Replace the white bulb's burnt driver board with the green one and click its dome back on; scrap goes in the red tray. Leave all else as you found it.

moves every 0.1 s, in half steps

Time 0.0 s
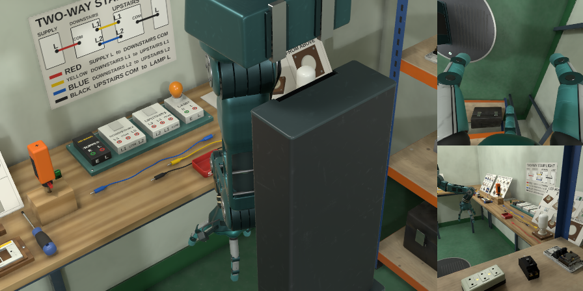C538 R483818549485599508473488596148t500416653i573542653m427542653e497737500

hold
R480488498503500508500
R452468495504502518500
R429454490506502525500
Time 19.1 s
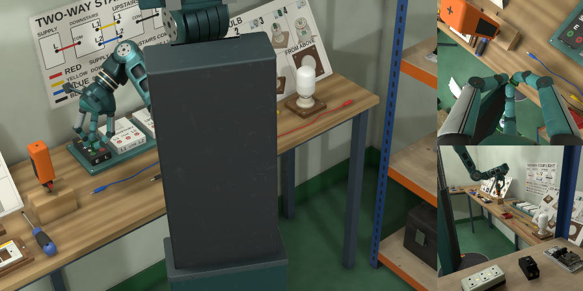C538 R401767600472594479574535557013t500488652i514508652m486508652e463731566

B490500501
B490500500
B490500500
B490500500
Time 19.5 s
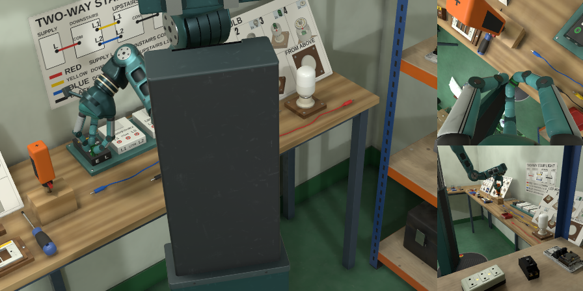C538 R402767596472594479574535557013t500488652i514508652m486508652e463731562

B490500500
B491500500
B493500500
B494500500
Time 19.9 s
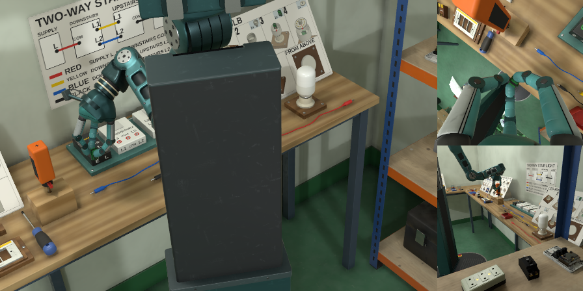C538 R402767592472594479574535557013t500488652i514508652m486508652e464731558

B495500500
hold
hold
B498500500
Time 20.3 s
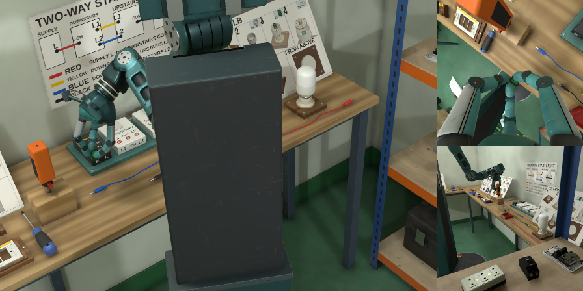C538 R403767591472594479574535557013t500488652i514508652m486508652e464731557

B496500500
B494500500
B492500500
B491500500
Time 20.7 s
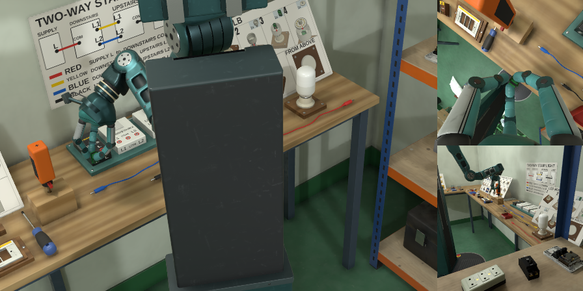C538 R403767588472594479574535557013t500488652i514508652m486508652e464731554

B491500500
B492500500
B494500500
B497500500
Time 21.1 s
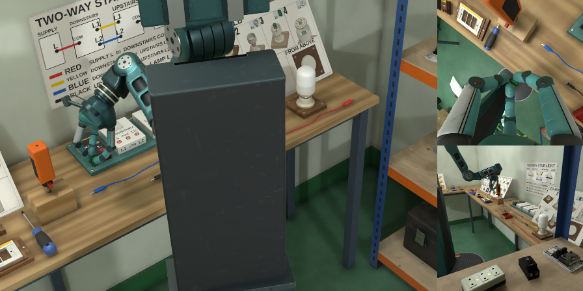C538 R403767585472594479574535557013t500488652i514508652m486508652e465731551

B499500499
B500500495
B500500489
B500500481
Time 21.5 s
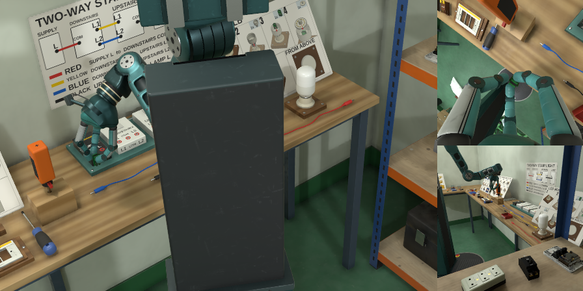C538 R405767586472594479575535556013t500488652i514508652m486508652e465731551

B500500474
R502500499 B500500468
R503500501 B500500463
B500500457
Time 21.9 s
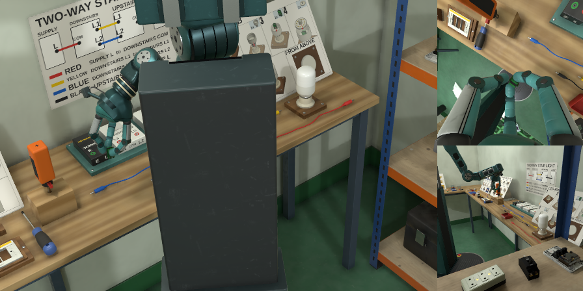C538 R414767594470594482581535548013t500488652i514508652m486508652e470731552

B500500451
B500500446
B500500441
B500500436
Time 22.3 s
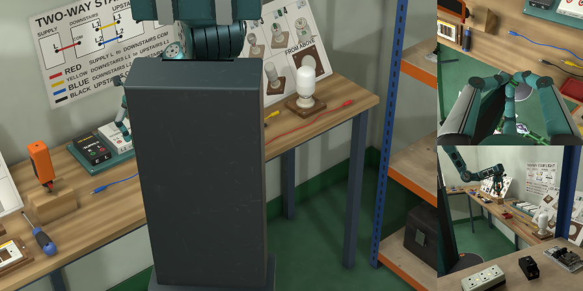C538 R428767603468594487587535536013t500488652i514508652m486508652e478731554

B500500431
B500500427
R502500499 B500500424
B500500422
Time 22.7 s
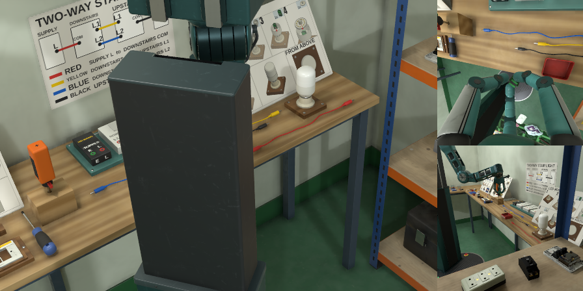C538 R454767613466594495593535514013t500488652i514508652m486508652e489731554

B500500419
B500500416
B500500414
B500500414
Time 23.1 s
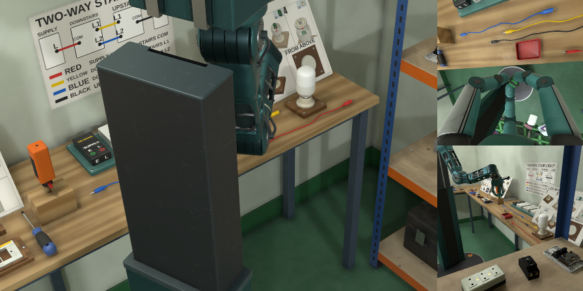C538 R482767617465594503593535491013t500488652i514508652m486508652e501731551

B500500413
B500500413
B500500413
B500500414
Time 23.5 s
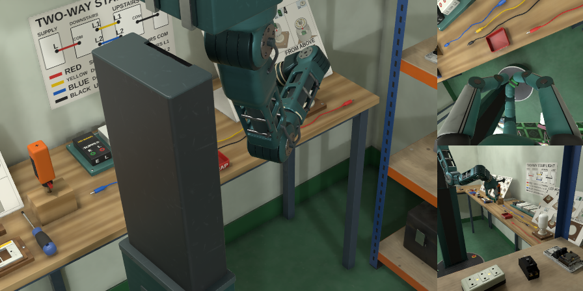C538 R511767614467594512588535467013t500488652i514508652m486508652e513731545

B500500415
B500500418
B500500420
B500500423
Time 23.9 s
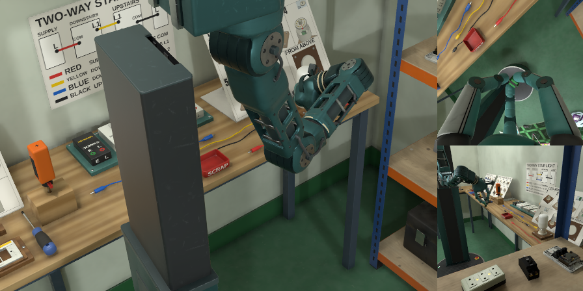C538 R537767604471594520577535447013t500488652i514508652m486508652e523731537

B500500426
B500500430
B500500435
B500500440
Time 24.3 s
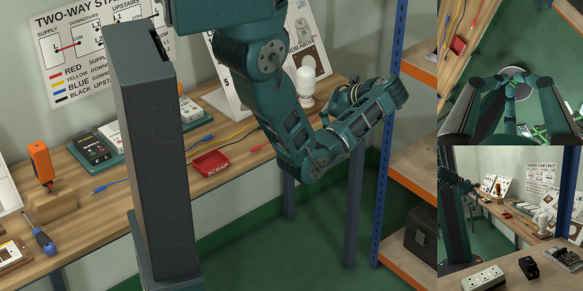C538 R557767591476594525565535433013t500488652i514508652m486508652e529731528

B500500445
B500500450
B500500455
B500500461
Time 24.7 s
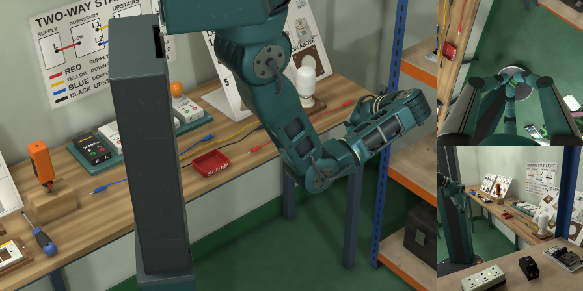C538 R569767580480594528555535424013t500488652i514508652m486508652e532731521

B500500468
R499500503 B500500474
B500500480
B500500486
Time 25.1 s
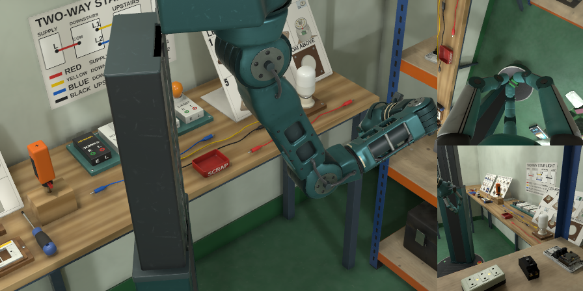C538 R574767574482594530549535420013t500488652i514508652m486508652e533731517

B500500493
hold
B502500503
B503500506
